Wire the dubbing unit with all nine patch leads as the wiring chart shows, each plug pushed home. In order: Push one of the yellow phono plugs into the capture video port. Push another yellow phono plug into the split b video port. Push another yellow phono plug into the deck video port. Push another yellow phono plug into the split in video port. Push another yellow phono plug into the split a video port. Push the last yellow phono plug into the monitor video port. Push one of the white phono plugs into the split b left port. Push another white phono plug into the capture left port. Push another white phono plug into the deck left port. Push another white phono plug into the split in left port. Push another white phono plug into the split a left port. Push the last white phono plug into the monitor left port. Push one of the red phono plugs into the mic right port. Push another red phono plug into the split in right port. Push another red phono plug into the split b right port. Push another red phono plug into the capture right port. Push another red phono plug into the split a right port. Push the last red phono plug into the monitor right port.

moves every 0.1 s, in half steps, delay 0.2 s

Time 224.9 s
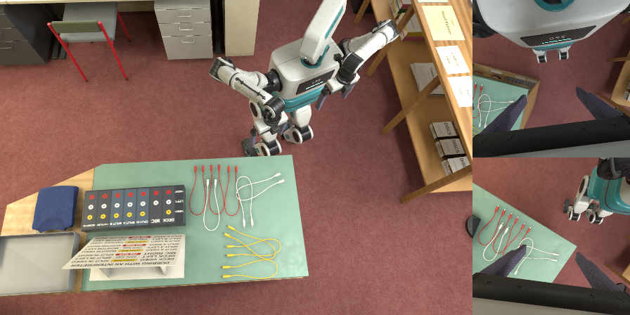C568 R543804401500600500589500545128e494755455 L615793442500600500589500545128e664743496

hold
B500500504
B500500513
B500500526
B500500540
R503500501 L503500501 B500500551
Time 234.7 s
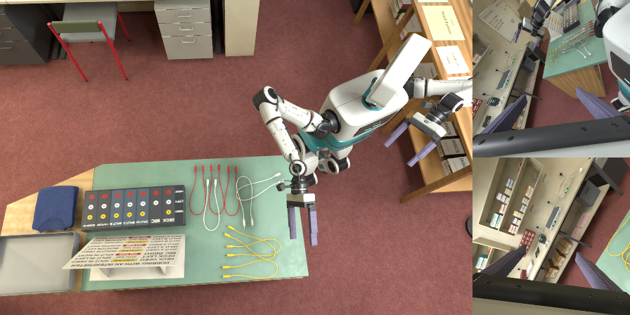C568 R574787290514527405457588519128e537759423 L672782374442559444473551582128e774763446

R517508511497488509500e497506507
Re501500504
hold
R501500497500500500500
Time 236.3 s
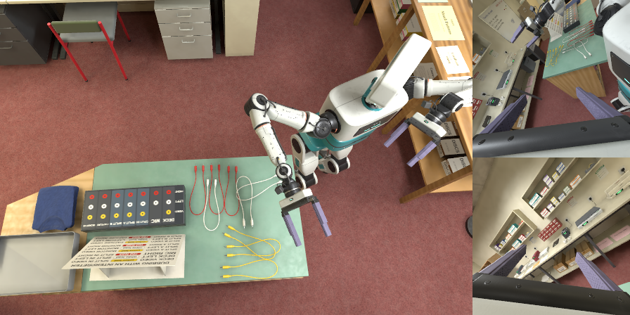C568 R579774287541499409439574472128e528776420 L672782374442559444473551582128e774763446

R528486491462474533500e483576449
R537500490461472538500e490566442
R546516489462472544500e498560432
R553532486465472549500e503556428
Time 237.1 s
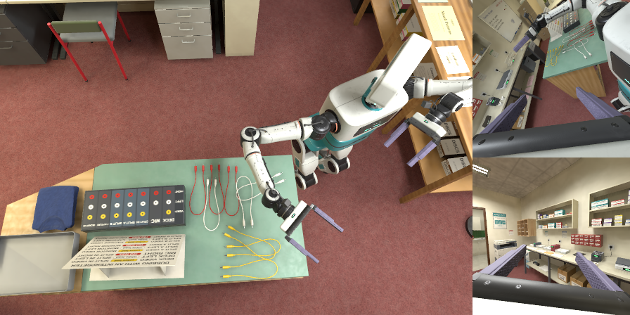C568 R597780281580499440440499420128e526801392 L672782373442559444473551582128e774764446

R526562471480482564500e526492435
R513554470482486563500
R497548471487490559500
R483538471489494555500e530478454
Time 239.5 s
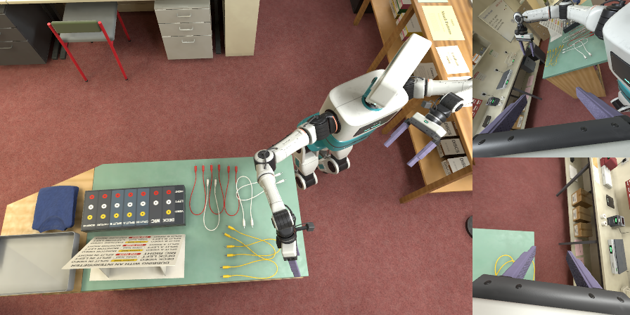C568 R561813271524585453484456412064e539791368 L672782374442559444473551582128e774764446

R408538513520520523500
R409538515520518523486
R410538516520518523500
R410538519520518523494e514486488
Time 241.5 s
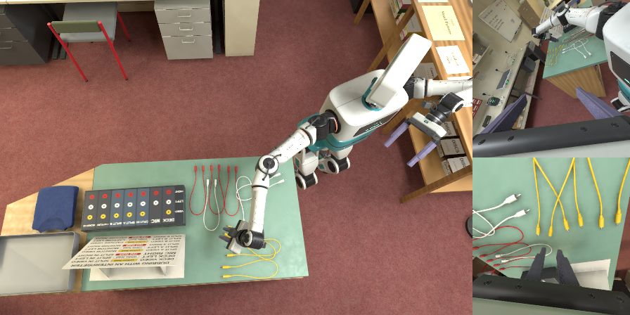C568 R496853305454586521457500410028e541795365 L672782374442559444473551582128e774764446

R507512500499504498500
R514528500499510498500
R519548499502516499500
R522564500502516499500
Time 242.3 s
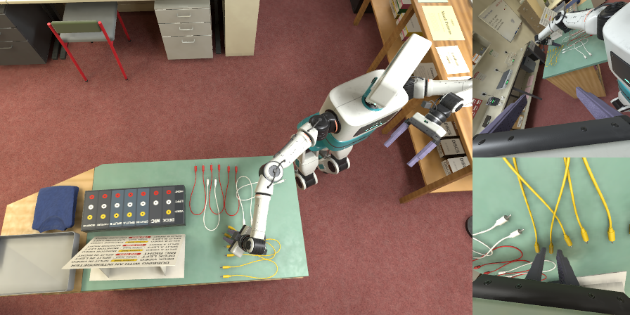C568 R501869305458587527446500416028e546799359 L672782373442559444473551582128e774764446

R502510499499500498500
hold
hold
R502510499499500498472
hold
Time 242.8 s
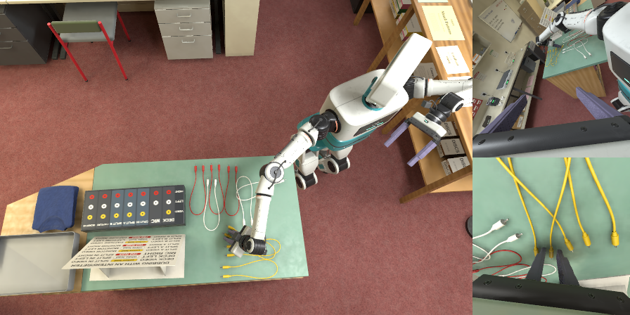C568 R501869305458586527446500416028e546799359 L672782374442559444473551582128e774764446

hold
hold
hold
hold
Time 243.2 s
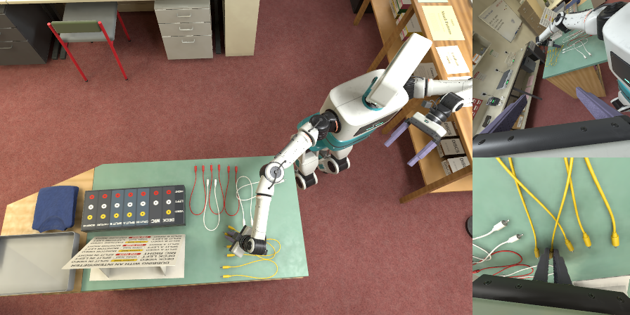C568 R502869305458586527445500416010e546799359 L672782374442559444473551582128e774764446

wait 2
R496498498
R496488498
R503470498499500498500
R512456497498500497500e498478504
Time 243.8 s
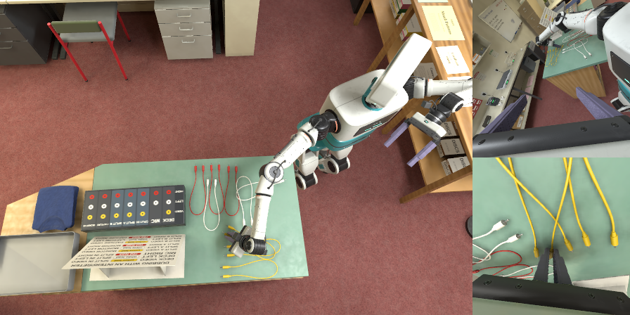C568 R501868305458587527446500416010e546799359 L672782373442559444473551582128e774764446

R522454490497498495500
R531456485494498492500
R537456483495498489500
R542454480494498487500
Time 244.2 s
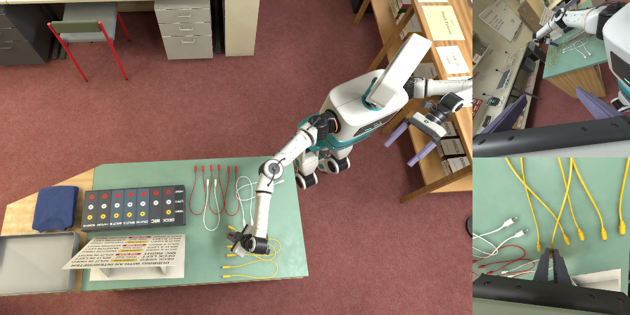C568 R507857302463590523446500416010e545795361 L672782373442559444473551582128e774764446

R547452476492498488500
R551450476491498487500
R557444474491496482500
R566440473490496481500
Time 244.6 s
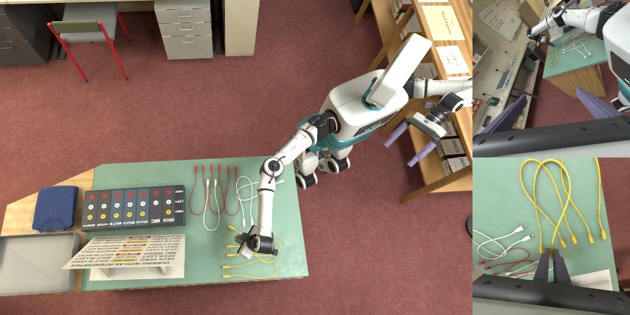C568 R516848298471594517448499415010e546791360 L672782373442559444473551582128e774764446

R575438472488496479500
R582438472488494479500
R585436472487494477500
R588436473489496476500
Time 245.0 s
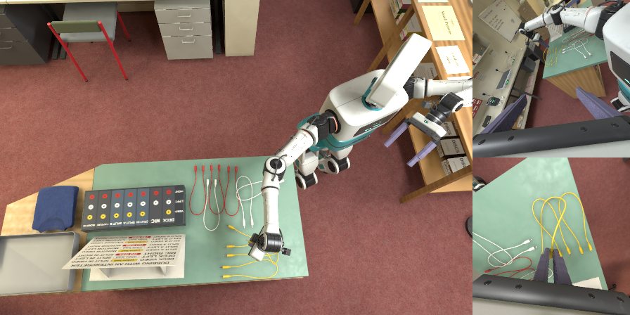C568 R535832291487599506452500412010e548786359 L672782373442559444473551582128e774764446

R588434473489496476500
R589434475487494477500
R588432480487494477500
R587430486489496476500
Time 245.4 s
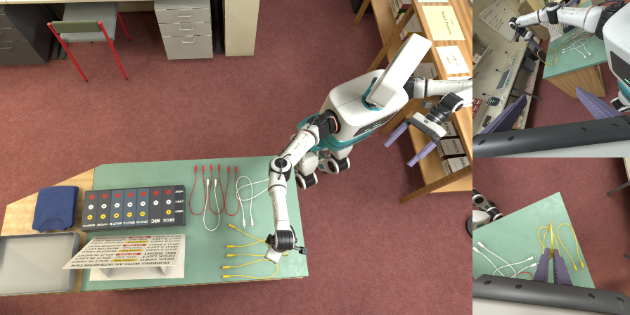C568 R552819285503600498455500411010e553780356 L672782373442559444473551582128e774764446

R586430489491496475500
R587430493490494478500 L501500497500500500491
R586428496490494478500 L507500488502498503500
R585428499490494478500 L517500475506494506467
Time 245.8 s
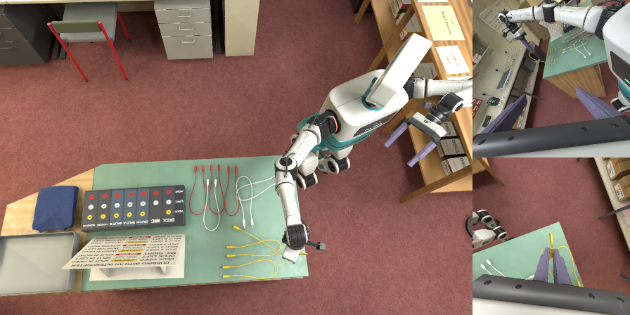C568 R574801283523597489459500409010e558775355 L672782373442559444473551582128e774764446

R587428500490494478500e521470498 L531500456508488509500
R587426500490494478500 L538502439512482511460
R584426507493494478500 L545500427513478513466
R583426510493494478500 L547500423512478514464
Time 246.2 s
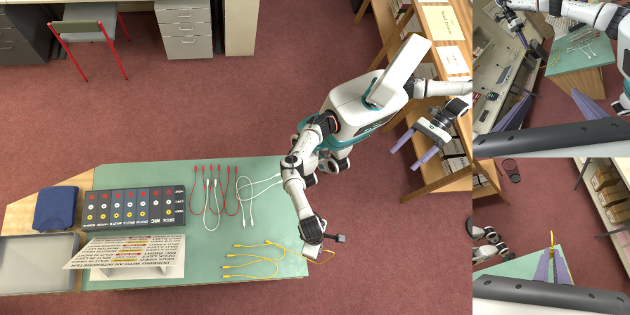C568 R591787283537592484462499407010e563769354 L678782364443559443463543582084e774766443

R583426512493494478500 L547506426511478517500e498508487
R583426517493494478500 L546514429511478517496
R581426521493494478500 L544526432509476518500
R579426522493492478500 L542538434509476518500
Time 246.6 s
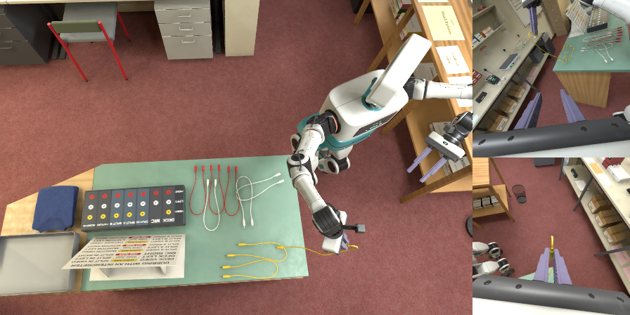C568 R612768286554582481467500406010e569763354 L689784345446558439443528577044e774768439

R580426524493492478500 L541548435508476519500
R581428528494492480500 L538552439507476517500
R579428532494492480500 L540552440505476518500
R578430535494492480500 L538550441505476518500e502518489
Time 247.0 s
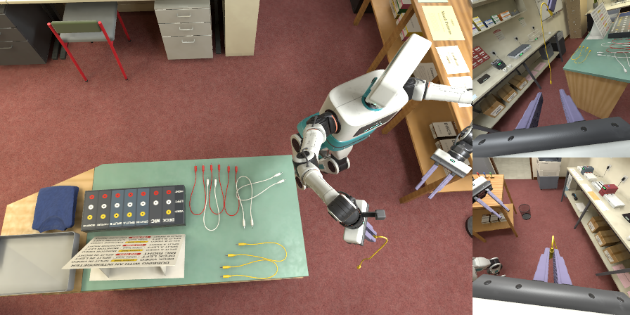C568 R630751292567572481473500404010e574759355 L698795331450555433426514566044e775774436

R578434537495490482500 L534546446504478517500e499514488
R573440538496490483500 L528538455503482515500e499514488
R566450535496492483500 L521526470502488511500
R559460531497492485500 L512514482499492506500
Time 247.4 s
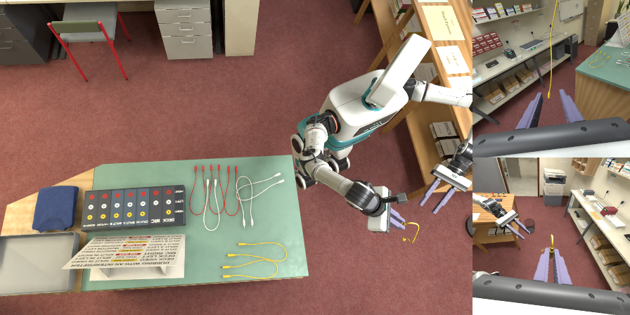C568 R645739299576563483479500402010e580755355 L704804321453551428417502556044e775778433

R547470527498494487500 L504506492499496503500
R540478524499494488500 L502502496
R536484522499494491500
R537486523499494491500e497500499
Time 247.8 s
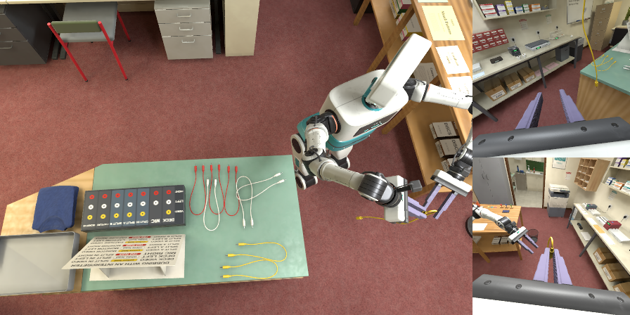C568 R657731306583555487484500401010e581755355 L706806318454550427415500553044e775779432

R537486523499494491500
R529486519500494493500
R517492511
hold
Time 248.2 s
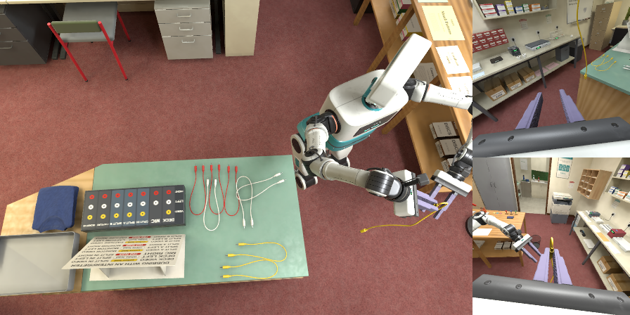C568 R664728310586550490488500401010e581755355 L706806318454550427415500553044e775779432

hold
hold
hold
hold
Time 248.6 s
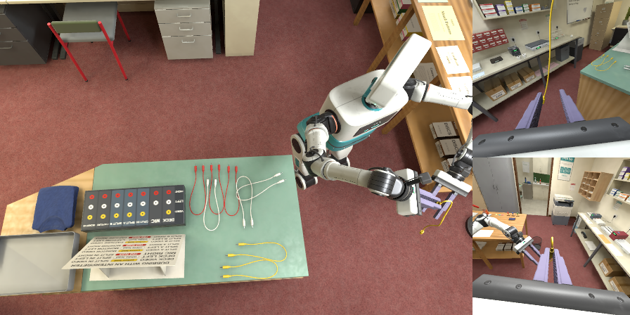C568 R664728311586550490489500401010e581755355 L706806318454550427415500553044e775779432

hold
hold
hold
B498500502
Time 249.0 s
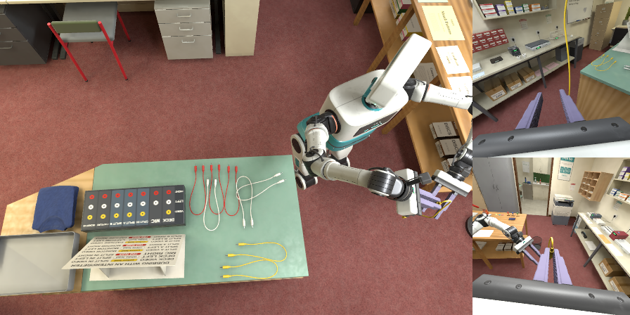C568 R664728311586550490489500401010e581755355 L706806318454550427415500553044e775779432

B494500506
B489500512
R501498504 L499498503 B483500519
B476499525
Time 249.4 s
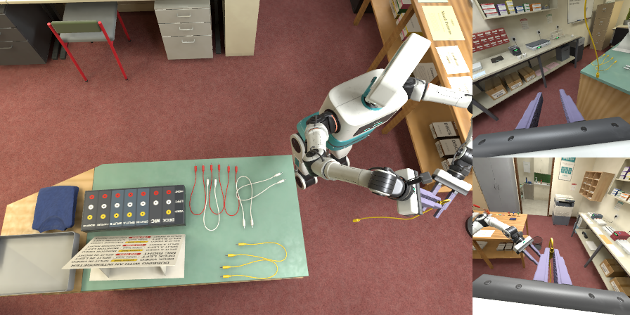C568 R666728314586550493491500400010e582755356 L708806323456550425414500551044e774779437

L502498503 B471499531
R499498503 B466499537
B461499543
B456498548
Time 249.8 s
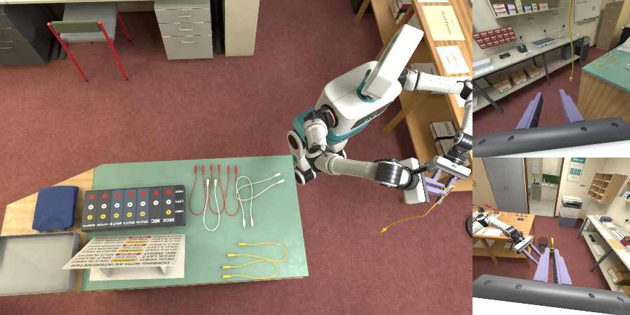C568 R674728329587550502502500400010e586755361 L715806342464550421409500541044e769779460

B451497553
R498498501499500498500 B447497558
B443497562
L501500502500498500500 B440497565
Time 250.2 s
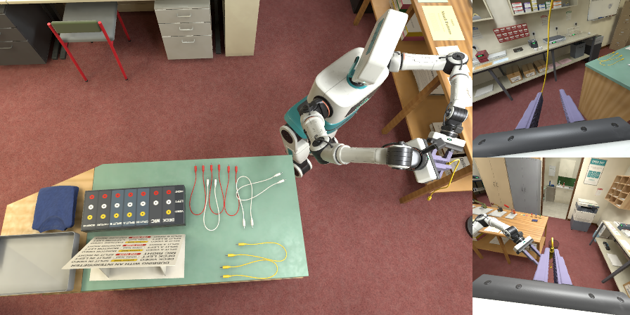C568 R682728351586550514516500401010e590755370 L720806369476550417404500528044e755779498

R499500503 B437496568
B435495571
B433495574
B431495576
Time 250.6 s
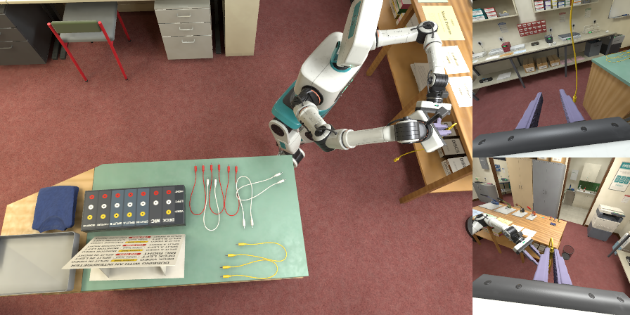C568 R688728384581550532537500407010e594755383 L722806410495550413400500506044e728779543

B429495577
B429495577
B429495577
B429495577
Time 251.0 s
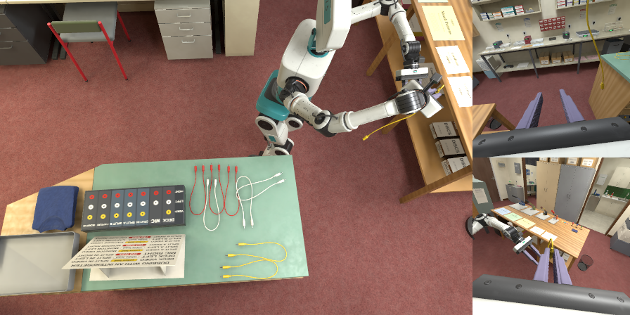C568 R685728426569550552560500420010e595755398 L710806460518550415402500479044e687779586

L500500500 B430495577
B432495575
B434495573
B436496570
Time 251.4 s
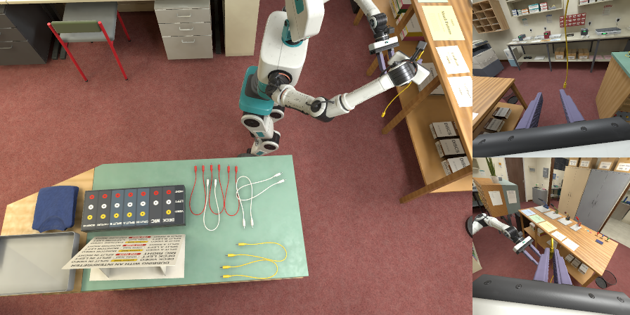C568 R675728458557550566576500435010e592755413 L692806497535550421409500459044e637779618

B438497568
B441497564
B445497560
B449497556
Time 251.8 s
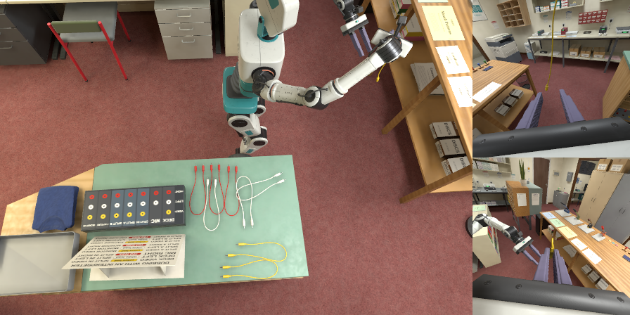C568 R656728490540550577589500454010e586755426 L664806532553550431421500439044e587779635

R502500496 L502502496 B453498551
B458498546
B463498541
B468499535
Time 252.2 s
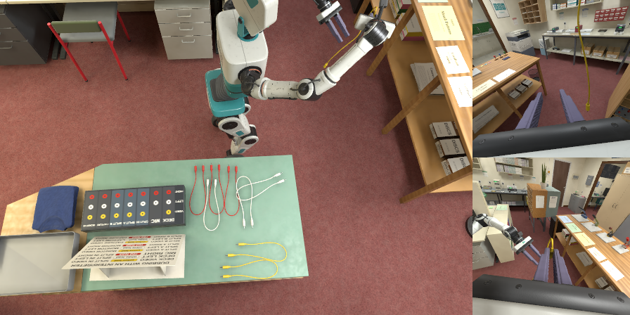C568 R641728506529550582594500467010e581755434 L644806548562550439430500429044e548779641

R503502498 B473500529
L502500499 B479500523
R502502499 B485500516
R502502496 L502502496 B491500510
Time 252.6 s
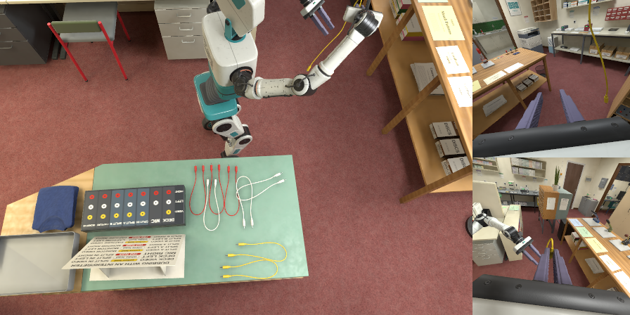C568 R630728516521550584597500476010e577755438 L629806558568550445437500422044e524779641

hold
B500500498
R503500501 B500500493
B500500488
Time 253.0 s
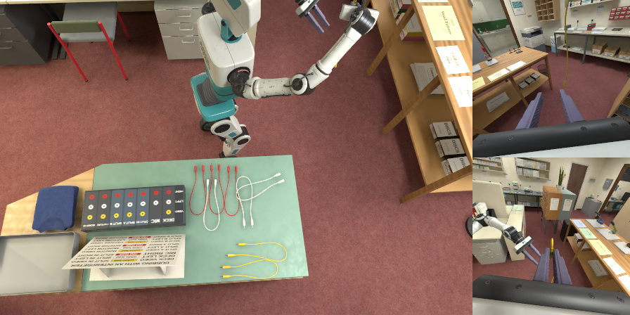C568 R629728516520550584597500477010e576755439 L626806559568550446438500421044e521779641

B500500483
B500500479
L502500499500502500500 B499500474
R499500498 B499500469
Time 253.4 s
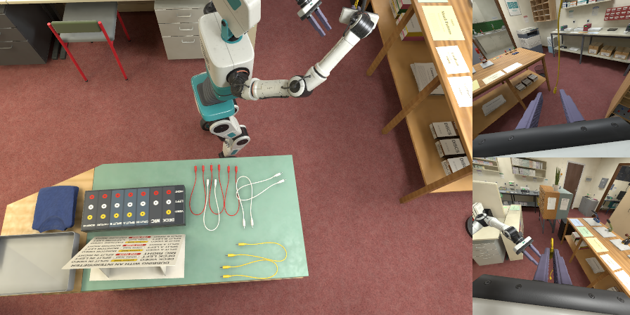C568 R628728509524550583596500473010e572755434 L628806552565550443434500424044e527779639

B500500465
B500500461
R502500499 B500500456
B500500452
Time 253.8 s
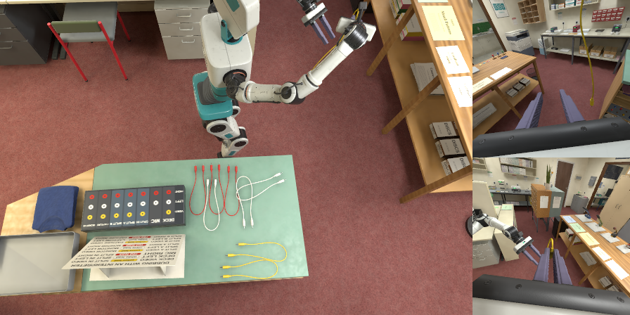C568 R626728494533550580593500462010e562755426 L631806536558550436426500433044e540779634

R499500498500502500500 B500500448
L501500497 B500500445
B500500441
B500500437
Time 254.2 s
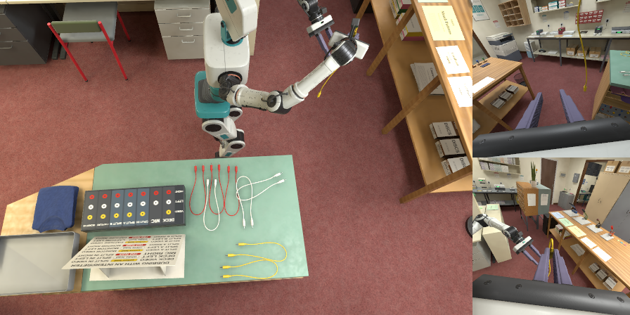C568 R621728472546550574585500447010e546755414 L632806513547550427416500445044e558779624

B500500434
B500500432
B500500429
B500500426
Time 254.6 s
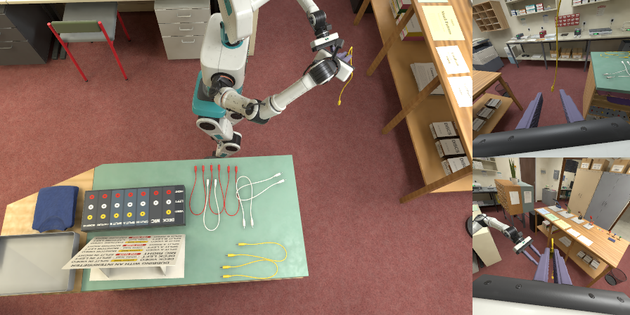C568 R609728446560550563572500431010e524755405 L628806483532550419407500464044e578779607

R499500498 B500500424
B500500422
B500500420
B500500419
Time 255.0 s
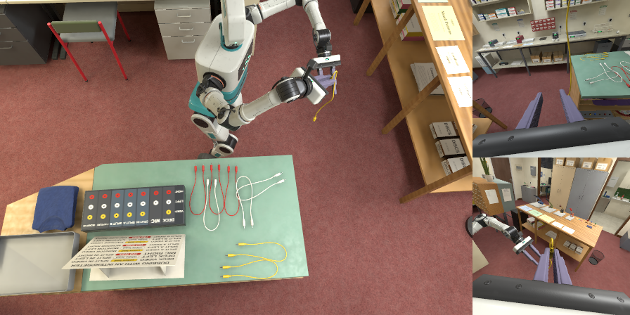C568 R588728419573550547554500416010e496755399 L616806451512550414401500486044e596779583

B500500418
B500500417
B500500416
B500500416
